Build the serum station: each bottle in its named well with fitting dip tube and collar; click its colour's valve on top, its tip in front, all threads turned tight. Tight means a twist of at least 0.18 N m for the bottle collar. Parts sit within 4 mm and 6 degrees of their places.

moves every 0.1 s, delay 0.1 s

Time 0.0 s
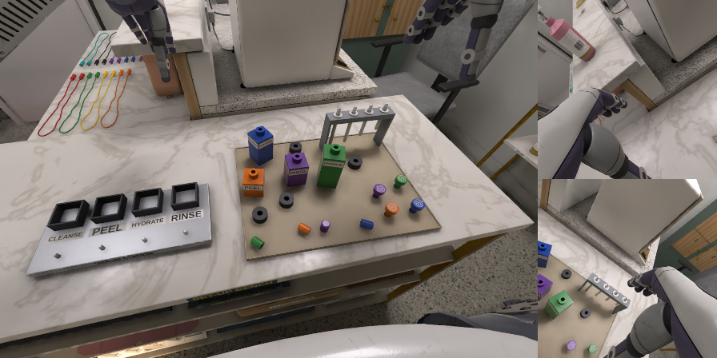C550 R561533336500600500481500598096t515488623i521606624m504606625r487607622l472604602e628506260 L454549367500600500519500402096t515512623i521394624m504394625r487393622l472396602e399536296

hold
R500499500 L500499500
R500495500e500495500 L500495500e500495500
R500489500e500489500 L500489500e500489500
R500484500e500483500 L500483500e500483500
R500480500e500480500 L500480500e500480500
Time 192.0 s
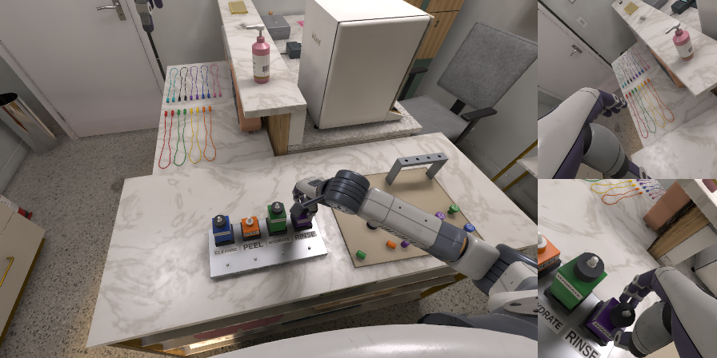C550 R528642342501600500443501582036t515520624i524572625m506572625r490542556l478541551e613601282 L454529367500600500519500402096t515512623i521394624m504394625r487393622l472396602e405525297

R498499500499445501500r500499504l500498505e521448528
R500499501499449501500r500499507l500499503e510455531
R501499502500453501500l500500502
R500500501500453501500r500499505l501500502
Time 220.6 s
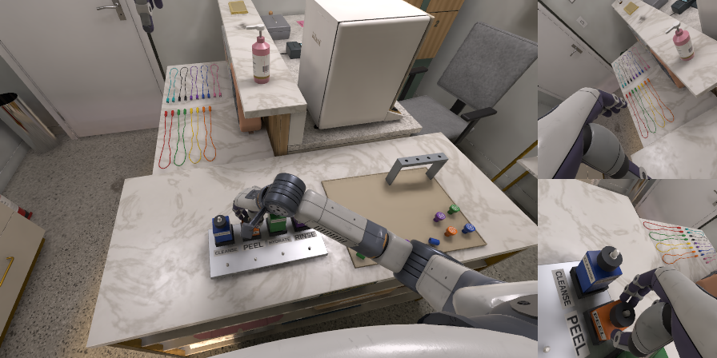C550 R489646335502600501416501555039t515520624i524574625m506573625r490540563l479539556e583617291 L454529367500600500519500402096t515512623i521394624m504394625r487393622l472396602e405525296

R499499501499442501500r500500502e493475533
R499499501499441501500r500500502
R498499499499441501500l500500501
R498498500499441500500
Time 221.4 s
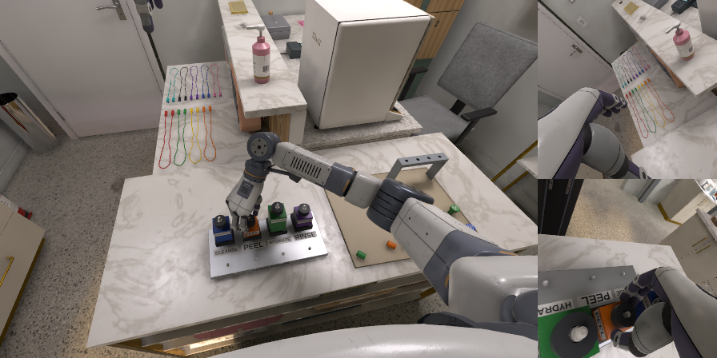C550 R488646334500600501462501407039t515520624i524574625m506573625r490540566l479539559e560596318 L454529367500600500519500402096t515512623i521394624m504394625r487393622l472396602e405525296

R500499499500464499500e473476515
R501499500500483499500t500505500i500495500m500495500
R501500500t500504500i500494500m500495500
Rt500499500m500495500
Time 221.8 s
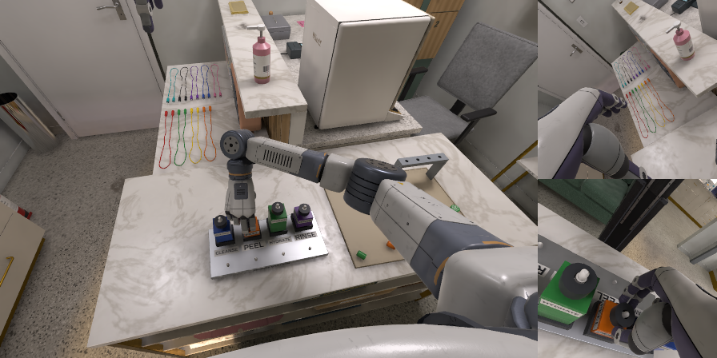C550 R489646334500600500504500400030t515524624i524569626m506569625r490540566l479539559e554590321 L454530367500600500519500402096t515512623i521394624m504394625r487393622l472396602e405525296

Rt500501500i500499500m500499500
Rt501510498i499496499m500497499r500500499l500500499
R500501501500504500500t502519495i499493497m500494497r500500497l500500497
R500501501500523500500t502523493i498489497m500491496e520504498
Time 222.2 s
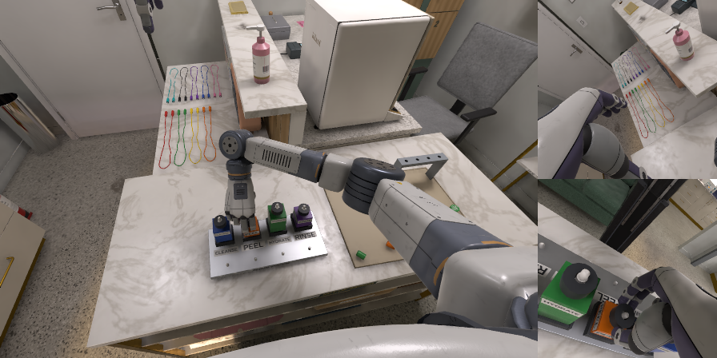C550 R488646334501600500504500400027t515525624i524567626m506566626r490540566l479539559e554591321 L454530367500600500519500402096t515512623i521394624m504394625r487393622l472396602e405525296

R500500500501544500500i498489497r500500497
R501500501501556500500i498488497m499490496r500500497l501500498
R501500501500559501500l501501498
R501500501500560501500r500500497l501501498
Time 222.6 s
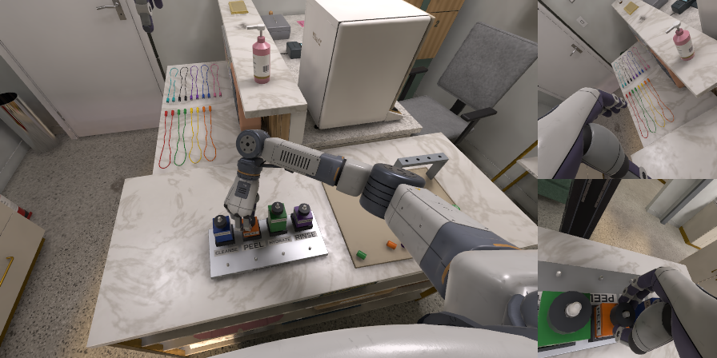C550 R488646334501600501455501411025t515526624i524567625m506566625r490540562l479540556e565594319 L454529367500600500519500402096t515512623i521394624m504394625r487393622l472396602e405525296

R500500501501559501500r500500497l500500498
R500500501501558501500
R500500501501557501500r500501497l500500498
R501500501500555501500e519518473
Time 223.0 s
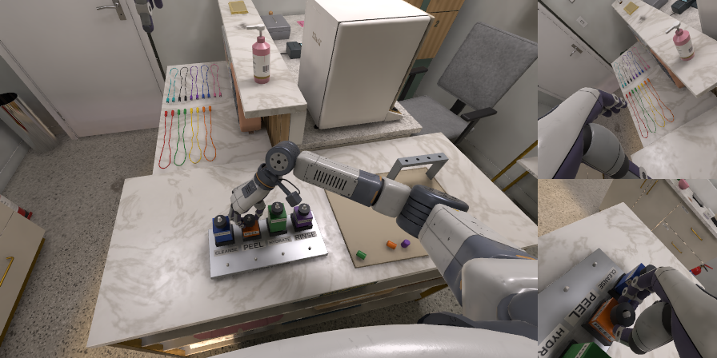C550 R489646335501600500402501483025t515526624i524567625m506566625r490540559l479540553e587601307 L454529367500600500519500402096t515512623i521394624m504394625r487393622l472396602e405525297

R501500500500554500500
R501501500500556500500r499501499l500501499
R500501500501558500500
R500501500501559500500
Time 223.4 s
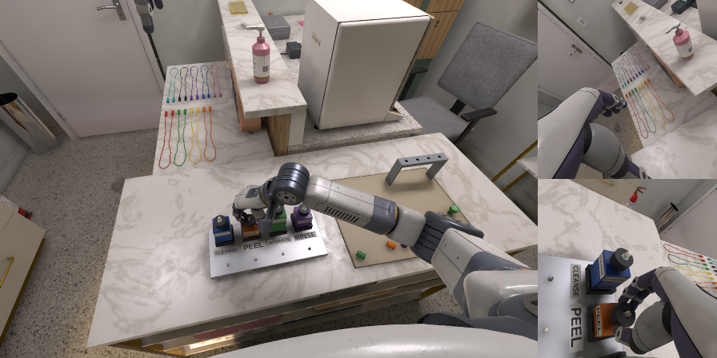C550 R489646335500600500412500548025t515526624i524567625m506566625r490541557l479541552e588609298 L454530367500600500519500402096t515512623i521394624m504394625r487393622l472396602e405525296

R501501501501559499500r500501499l500501499
R501501501500560499500
R501501500500560499500t502519495i498489497m500491497
R500501499500543499500t501509498i499495499m500496499
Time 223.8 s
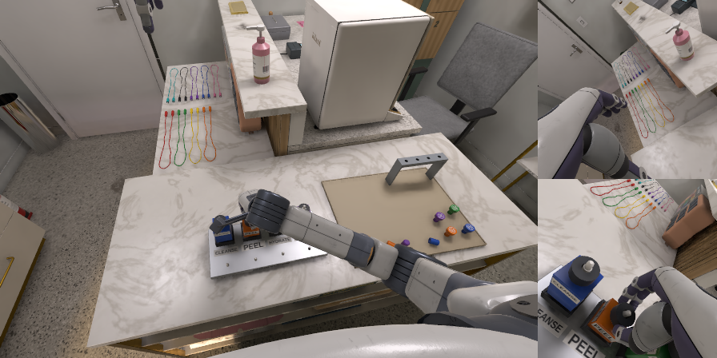C550 R489646335499600500476500597025t515526624i524567625m506566625r490542556l478542551e572622287 L454530367500600500519500402096t515512623i521394624m504394625r487393622l472396602e405525297

Rt500499500i500501500m500501500r500499501l500499501
R500501501500487498500t500498500i500503500m500503500e513496508
R500501501500461499500t500496500i500505500m500504500
R501500501500445499500t500496500m500504500
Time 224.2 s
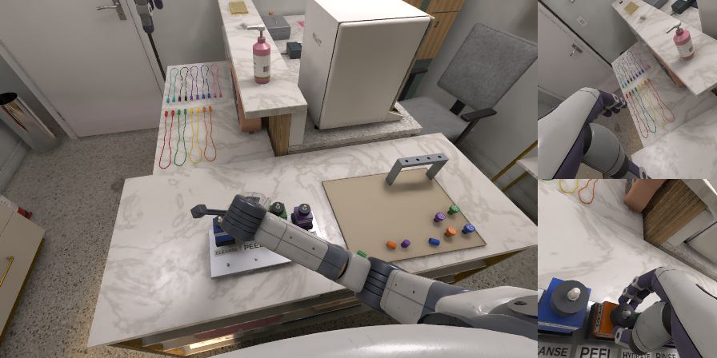C550 R489646335500600500499500600030t515523624i524569626m506568625r490541557l478541552e568624286 L454529367500600500519500402096t515512623i521394624m504394625r487393622l472396602e405525297

R500500500499441500500i500503500e554472524
R499500500499441500500t500499500i500502500m500502500
R499500500499441500500r500499504l500500501
R499500500499442501500m500501500l501498506
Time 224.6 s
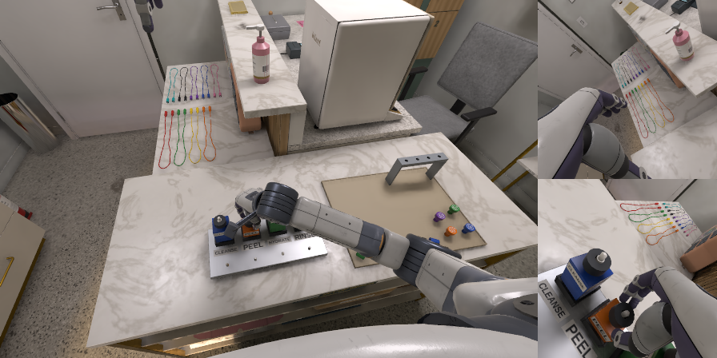C550 R489646335501600500434501575037t514520624i524573626m506572625r490541557l478541552e582615294 L454529367500600500519500402096t515512623i521394624m504394625r487393622l472396602e405525296

R499499500499443501500l501498505
R499499500499443501500r500500505l500499502
R499499501499443501500m501501500l500500502
R499499500499443501500r500500504
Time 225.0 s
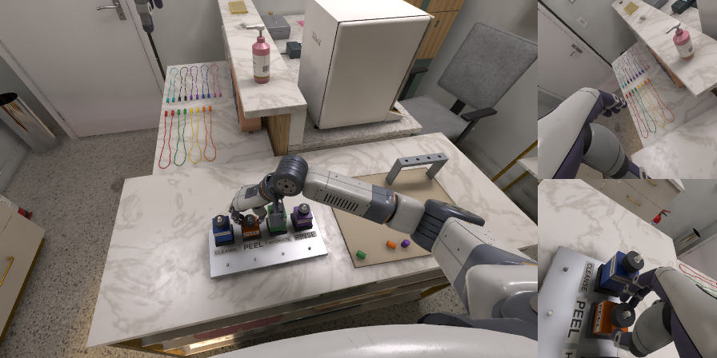C550 R489646335502600501400502505038t515520624i524574626m506573625r490540562l478539556e588602306 L454529367500600500519500402096t515512623i521394624m504394625r487393622l472396602e405525296

R499499499499443501500l501499502
R499499499499441500500l501500502
R499499499499441500500e450482524
R499499499499441500500e449478522
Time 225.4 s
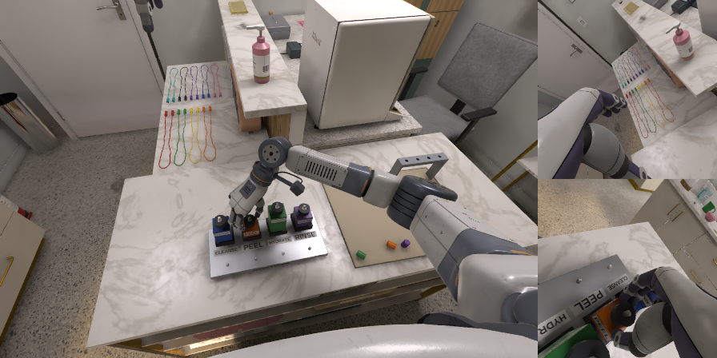C550 R489646335500600501428501431038t515520624i524574626m507573625r490540566l479539559e575596316 L454529367500600500519500402096t515512623i521394624m504394625r487393622l472396602e405525296

R500499499500442499500
R500499499500453499500t500505500i500494500m500495500
R500500500500475499500
R500500500500491499500i500494500m500495500
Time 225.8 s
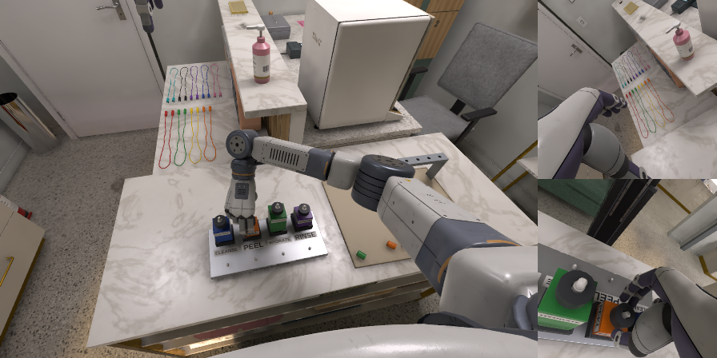C550 R489646334500600501501501400033t515523624i524571626m507571625r490540566l479539559e555588323 L454529367500600500519500402096t515512623i521394624m504394625r487393622l472396602e405525296

Rt500504500i500494500m500495500
Rt500499500i499499500m500495500
Rt501501500i499497500m500499500
Rt501510498i499494498m499496498r500500499l500500499
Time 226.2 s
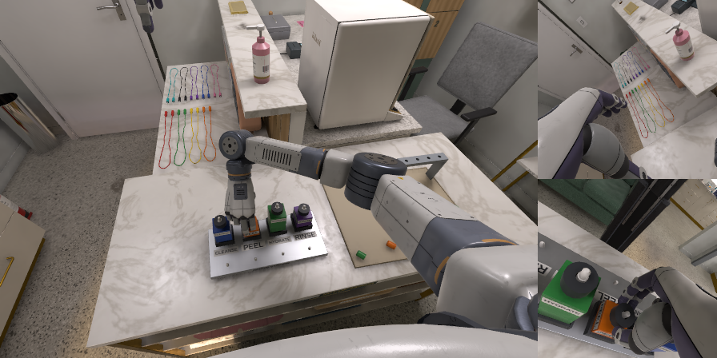C550 R488646334500600501505501400029t514524625i524567626m507567626r490540566l479539559e554588323 L454529367500600500519500402096t515512623i521394624m504394625r487393622l472396602e405525296

R500501501500503500500t502518495i499491497m499494497r500500497l500500497
R500501501500521500500t502520495i499490497m500492497
R500501500500543501500i499490497m500492497r500500497l501500497e537510494
R501500501500555501500t502519495i498489497m500491497r500500497l501501498
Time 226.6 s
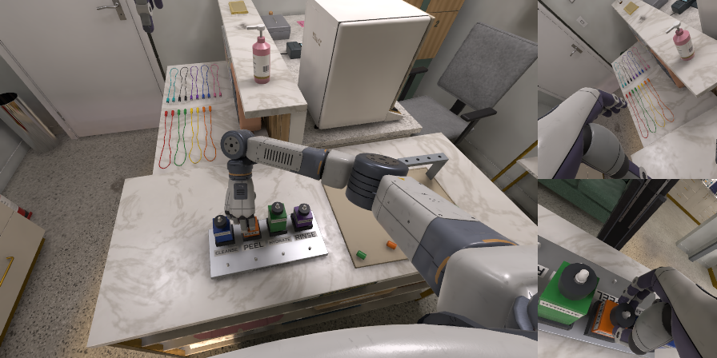C550 R488646334501600501494501400026t515525624i524567625m506566625r490540563l479539557e556589322 L454529367500600500519500402096t515512623i521394624m504394625r487393622l472396602e405525296

R501500501500559501500t502521494i498488497m499490497l501501498
R501500501500559500500r500500497l500500498
R501500501500559500500t503521494m500490496l500500498
R500500501501556501500r500501497l500500498
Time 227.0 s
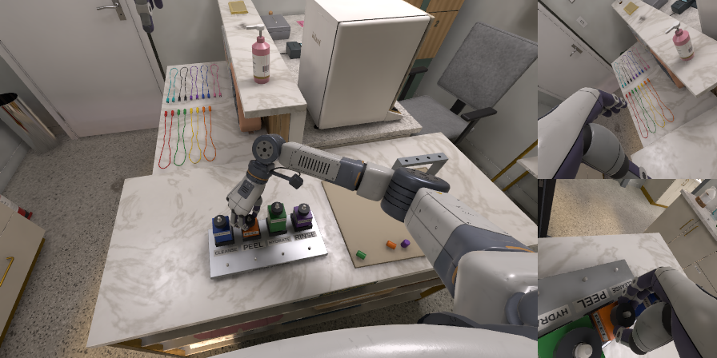C550 R488646335501600500418501443025t514526624i525566626m506566625r490540560l479540554e580595314 L454529367500600500519500402096t515512623i521394624m504394625r487393622l472396602e405525296

R500501501501553501500
R501501501501551501500l500501498e522515477
R501501501500551501500r499501498
R501501500500553500500
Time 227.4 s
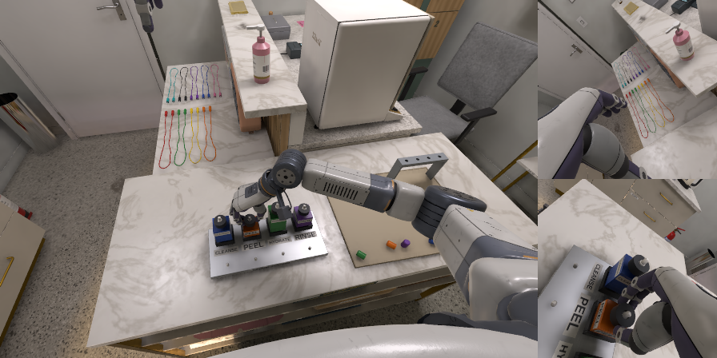C550 R489646335501600500401500515025t514526624i525566626m507566625r490541557l479541552e590601305 L454529367500600500519500402096t515512623i521394624m504394625r487393622l472396602e405525297

R501501500501555500500
R500501501501558500500t504521494r500502499l500501500
R501501501501560500500
R501501501500560499500
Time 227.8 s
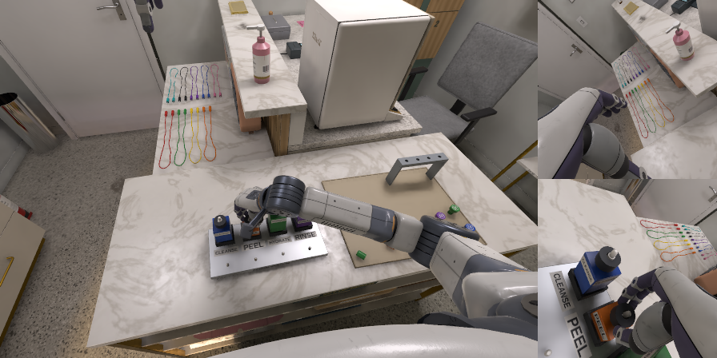C550 R489646335500600500432500573025t514525624i525566626m507566625r490542556l478541551e586611297 L454529367500600500519500402096t515512623i521394624m504394625r487393622l472396602e405525296

R500501500500559499500
R500501500501550499500t502513497i498493498m500494498
R500501499501529499500t500502500i500499500m500499500
R500500500500500499500t500498500i500502500m500502500e499498503
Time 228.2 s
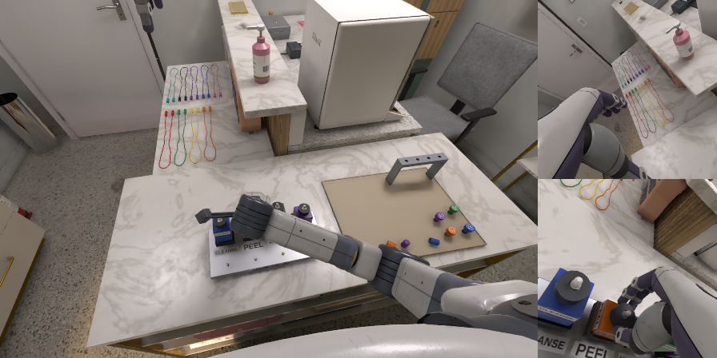C550 R489646335499600500505500600026t514525624i525566626m507566625r490543556l478542551e566623289 L454529367500600500519500402096t515512623i521394624m504394625r487393622l472396602e405525297

R500501501500470499500t500497500i500504500m500504500e530488513
R501501502500451499500t500495500i500507500m500506500r500499501l500499501
R501500501500443499500t500496500i500506500m500506500r500499502l500500503
R499499500499441500500t501498500i499503500m500503500r500498506l500499504
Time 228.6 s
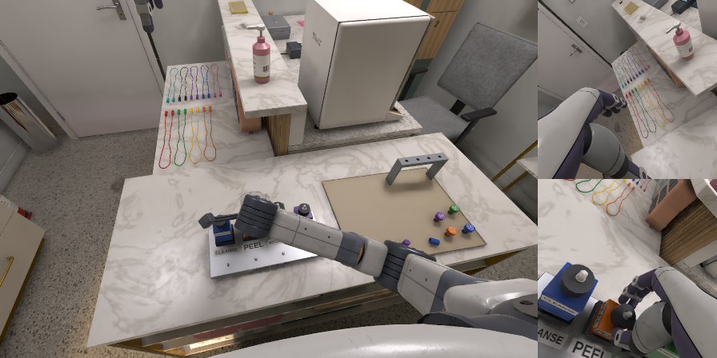C550 R489646335501600501478500597034t514521624i525570626m507570625r490543556l478542551e573619292 L454529367500600500519500402096t515512623i521394624m504394625r487393622l472396602e405525297

R498500499499440501500t501500500r500499504l501497504
R498500500499442501500t501501500r500499507l501498505
R499499501499446501500t500501500r500499505
R499498500499448501500r500499503e503465530
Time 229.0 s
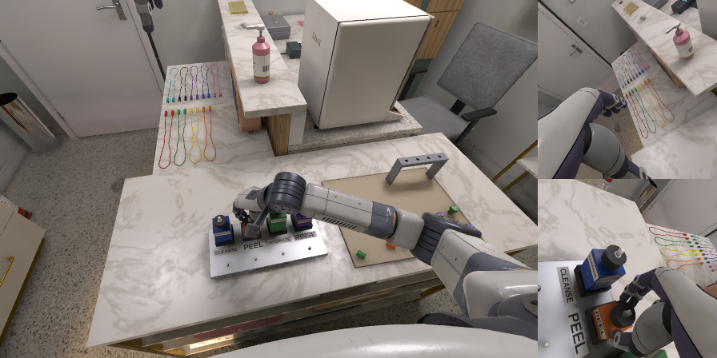C550 R489647335501600501409501541039t515520624i524573626m507573625r490541563l478539557e590602304 L454529367500600500519500402096t515512623i521394624m504394625r487393622l472396602e405525296

R499499500499449501500r500500502l500500502
R499499501499449501500r500500501
R498499499499447501500
R498499499499444501500
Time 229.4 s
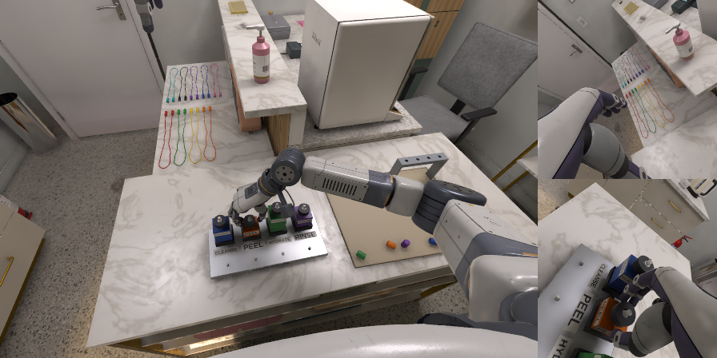C550 R489646335501600501405501470038t515520624i524573626m507573625r490540566l478539560e583594314 L454529367500600500519500402096t515512623i521394624m504394625r487393622l472396602e405525296

R499500499499442500500
R499499499500442500500
R499499499500441500500e447482519
R499499499500442499500t500502500i500496500m500498500
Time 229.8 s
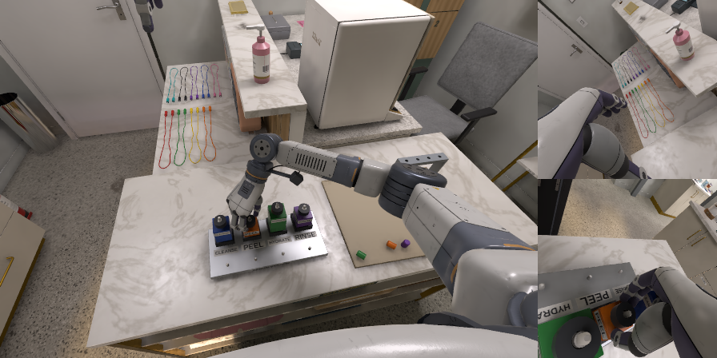C550 R488646334499600501456500410038t515520624i524573626m507573625r490540566l478539560e564589321 L454529367500600500519500402096t515512623i521394624m504394625r487393622l472396602e405525296

R500499500500457499500t500505500i500494500m500495500
R500500499500479499500t500505500i500494500
R501500500500493499500t500505500i500494500m500495500
Rt500499500i500498500m500495500
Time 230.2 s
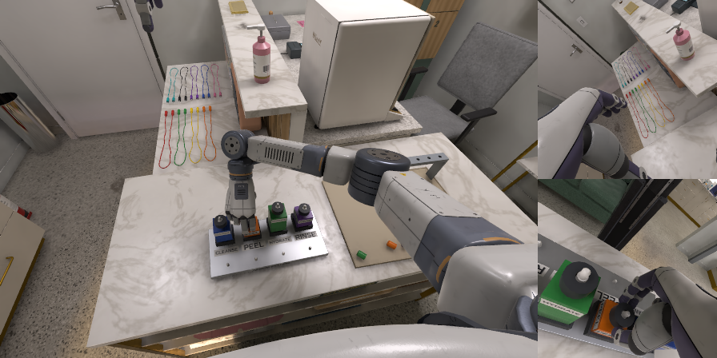C550 R489646334500600500504500400030t515523625i524568626m507569625r490540566l478539560e555586324 L454529367500600500519500402096t515512623i521394624m504394625r487393622l472396602e406525296

Rm500495500
Rt500508499i499495499m499498499l501500499
Rt501517497i499492498m499496498r500500497l501500497
R500501501500511500500t501519495i499491497m499495497e509500500
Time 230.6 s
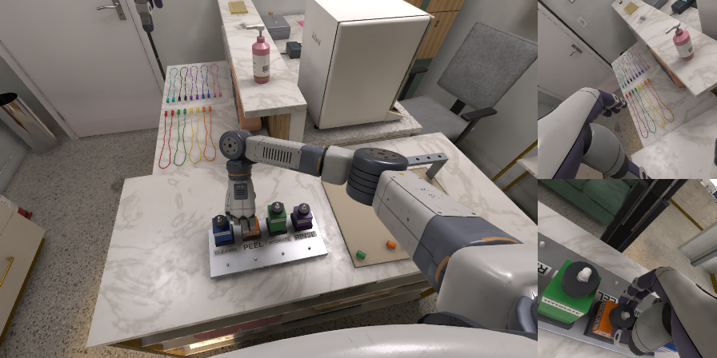C550 R488646334500600500505500400029t515522625i524567626m507566626r490540566l478539560e554586324 L454529367500600500519500402096t515512623i521394624m504394625r487393622l472396602e405525297

R500501501500533500500i499490497m500493497r500500497l501500497
R501501501501551500500t502518495i499489497m500492497r500500497l501500497
R501500501500557501500t503518495i498488497m500491497r500500497e553512487
R501500501500558501500t504520495i498487497m500490497r500500497l500500498
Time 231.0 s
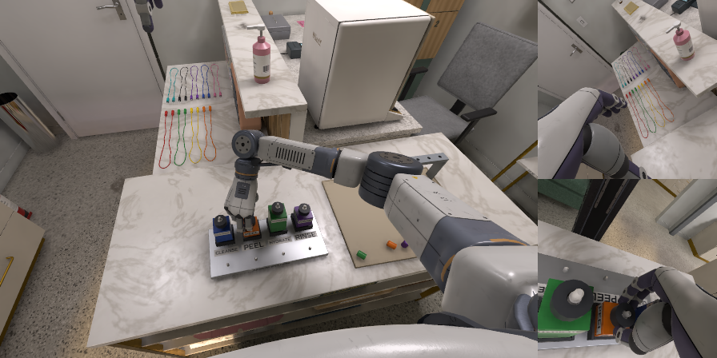C550 R488646334501600501466501406026t514526624i524567626m506567625r490540562l479539556e564588322 L454529367500600500519500402096t515512623i521394624m504394625r487393622l472396602e405525296

R500500501500559500500t504522493i498486496m500489496r500500497l500500498
R500501501501559500500l500500498
R500501501501558501500r500501498l500501498e537516474
R500500500501556501500i497487496r500501498e524533465
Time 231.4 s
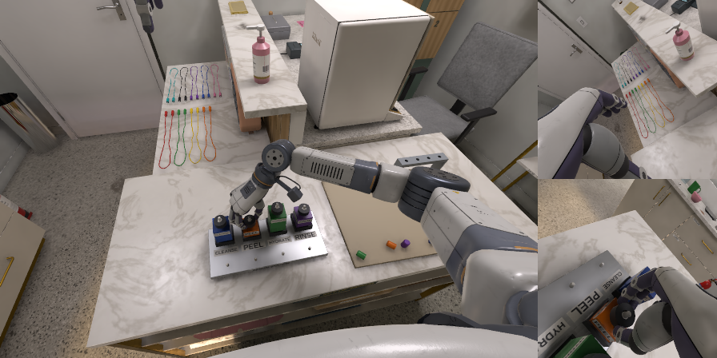C550 R488647335502600500408502462025t514525624i525566626m507566625r490540559l479539553e583592315 L454529367500600500519500402096t515512623i521394624m504394625r487393622l472396602e405525296

R501501500500554501500e512538463
R501501501500554500500t505522494r499501499l500501499
R501501501501556500500
R501501501501559500500
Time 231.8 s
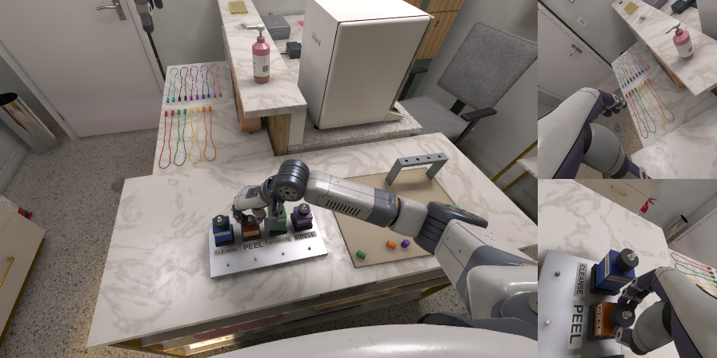C550 R489647335500600500411501546026t514525624i525566626m507566625r490541557l479541552e588608299 L454529367500600500519500402096t515512623i521394624m504394625r487393622l472396602e405525297

R501501501501560500500m499491497r500502499l500501499
R501501501501560499500
R501501500500560499500
R500501500500554499500t503517496i498491498m500494498
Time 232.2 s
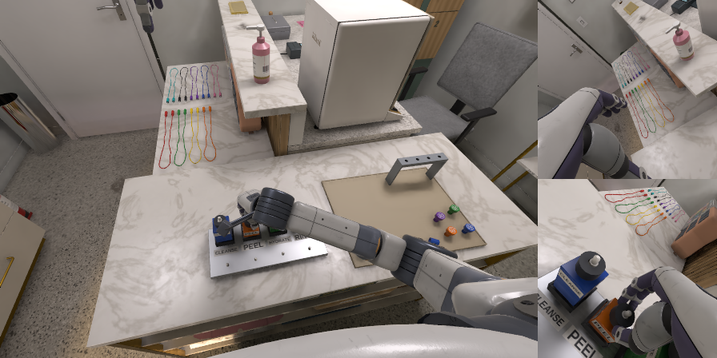C550 R489646335499600500475500597026t515525624i525566626m506565625r490543556l478542551e571622289 L454529367500600500519500402096t515512623i521394624m504394625r487393622l472396602e405525297

R500501499500532499500t501505499i499497499m500498499
R500501500500506498500t500499500i500501500m500501500r500499500
R501501501500476499500t500497500i500503500m500503500e525491511
R500501501500454499500t500495500i500507500m500506500r500499501l500499501
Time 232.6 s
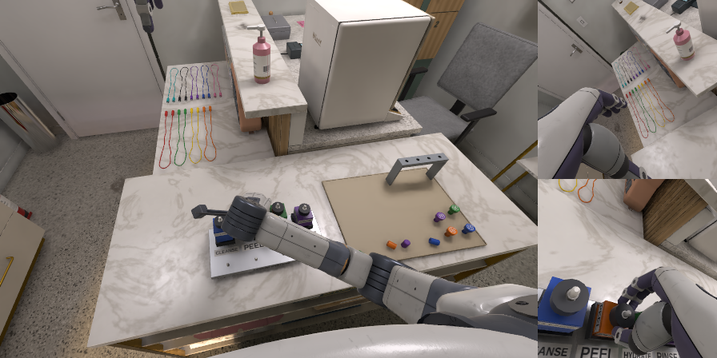C550 R489647335500600500507500600029t515523624i524567626m506567625r490542556l478542550e567623287 L454529367500600500519500402096t515512623i521394624m504394625r487393622l472396602e406525297

R500500501500444500500t500495500i500507500m500507500r500499502l500498504
R499500500500441500500t500498500i500505500m500505500r500499506l501497504
R499499500499440500500t500501500i499501500m500502500r500499504l501499505
R499500500499441500500
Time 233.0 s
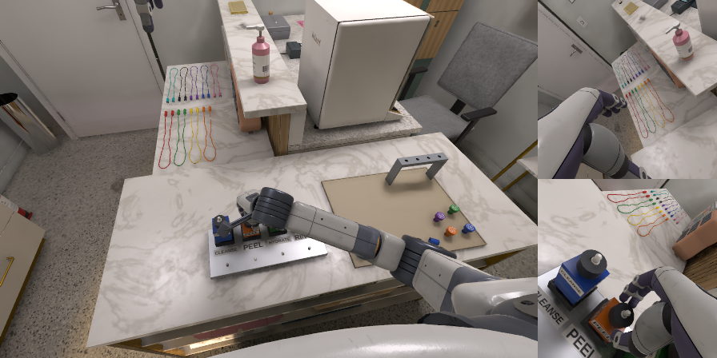C550 R489647335501600501444500583040t515518624i524574626m506573625r490541559l478540554e581616293 L454529367500600500519500402096t515512623i521394624m504394625r487393622l472396602e405525296

R499499501499444501500r500500502l500500502
R499499501499445501500l500500502e507463532
R499499501499447501500r500500502
R499499500499449501500r500500502l500500502
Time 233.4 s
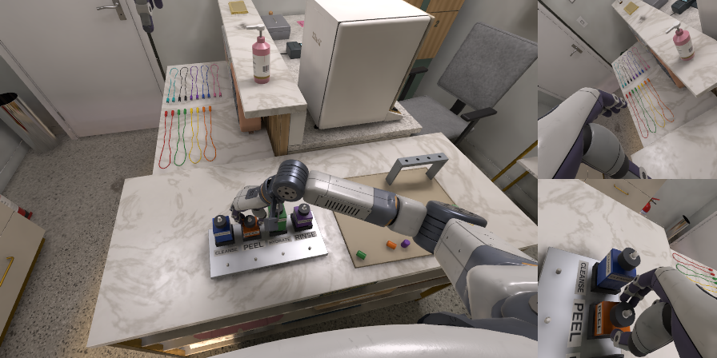C550 R489647335502600501401502517038t515520624i523574626m506574625r490541562l478539557e589601305 L454529367500600500519500402096t515512623i521394624m504394625r487393622l472396602e405525296

R498499499499447501500r500500502
R498499499499444501500r500500502
R499500499499442500500r500500502l501500501
R499500499499441500500
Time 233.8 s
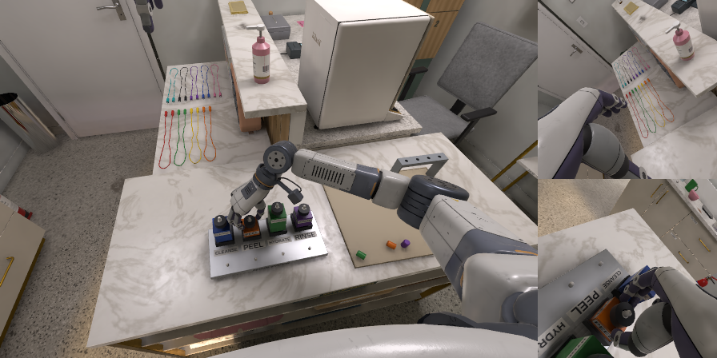C550 R488647335500600501422501437038t515520624i523574626m506574625r490541565l478539559e575594317 L454529367500600500519500402096t515512623i521394624m504394625r487393622l472396602e405525296

R499499499500441500500e448480520
R500499499500442499500t500501500i500497500m500499500
R501499500500456499500t500505500i500493500m500495500
R500500500500477499500
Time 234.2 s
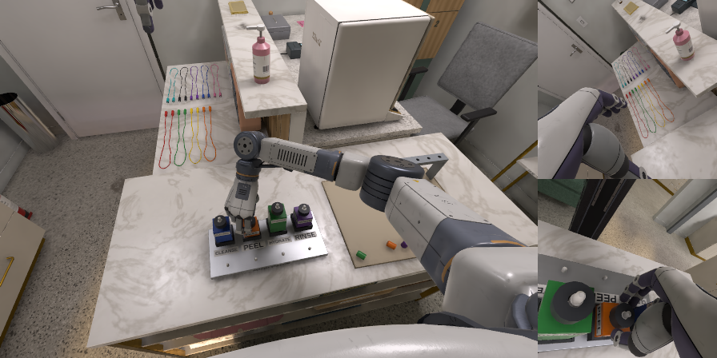C550 R488647334500600500493500400037t515521624i523572626m506573625r490541566l479539560e556587323 L454530367500600500519500402096t515512623i521394624m504394625r487393622l472396602e405525296

R501500501500493499500t500505500i500493499m500495500
Rt500499500i500498499m500495500
Rt500499500m500495500
Rt500503500i500498500m501500500
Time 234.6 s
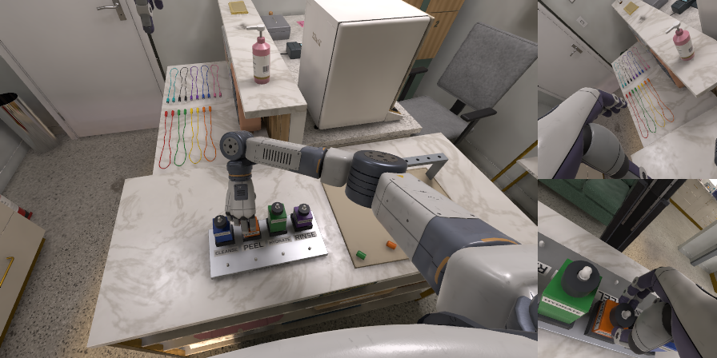C550 R488647334500600500504500400030t515522625i524567625m506567625r490541566l479539560e554587323 L454530367500600500519500402096t515512623i521394624m504394625r487393622l472396602e405525296

Rt501513498i500494499m500498499r500500499l500500499
R500501500500505500500t501520495i499491498m500495497r500500497l500500497
R500501500501525500500t501517495m500493497
R500501501501546500500t502517495i498489497m500492497r500500497l501500497e541509494
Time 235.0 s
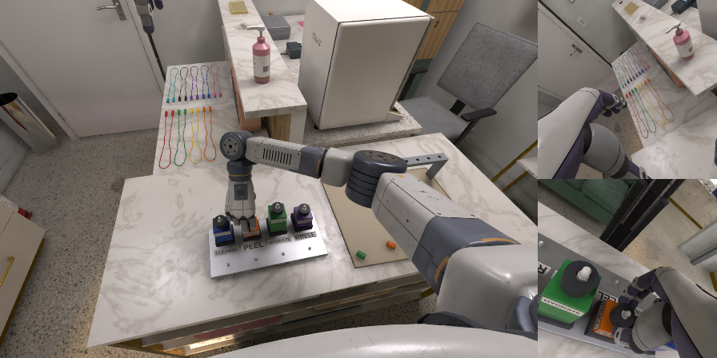C550 R489647334501600500499500400027t515525624i524567626m506567625r490541564l479539558e557588323 L454530367500600500519500402096t515512623i521394624m504394625r487393622l472396602e405525296

R501500501500557501500t503517495m500491497r500500497l501501498
R501500501500559501500t503520495i498488497m499490497l501501498
R500500501500559501500t503522494i498487496m499489496r500500497l500500498
R500500502501558501500l500500498
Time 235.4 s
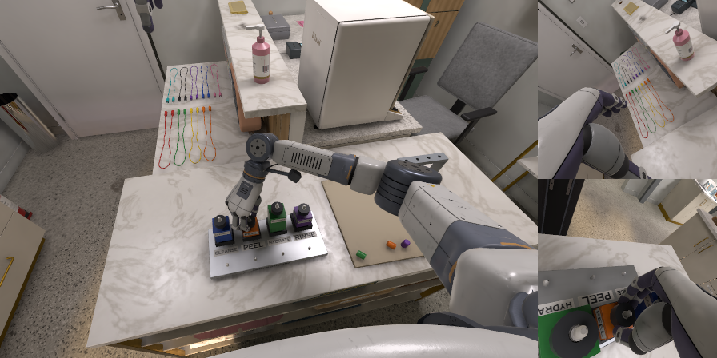C550 R488647334501600500436501423026t514525624i524567626m506567625r490541561l479540555e572591319 L454529367500600500519500402096t515512623i521394624m504394625r487393622l472396602e405525296

R500500501501556501500r500500497l500500498
R500501501500553501500t504522494l500501498e527521472
R501501500500552501500
R501501500500551500500r499501498l500501498e508527472
